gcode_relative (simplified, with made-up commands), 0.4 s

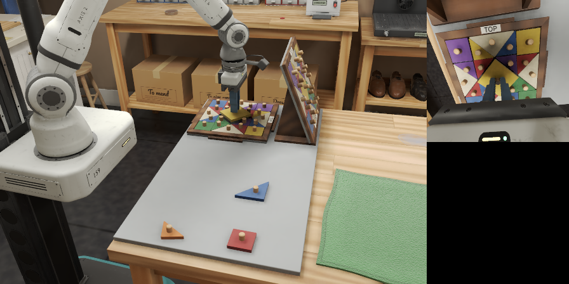R 448 298 957, 0 0 -100, 0 -100 0, 11. Base. Camera 752 -755 1504, -29 80 -52, 95 31 -5

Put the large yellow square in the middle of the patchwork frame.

G91 G1 X0.1 Y0.0 Z-13.5 A0.0 B0.0 C0.0 S0.0
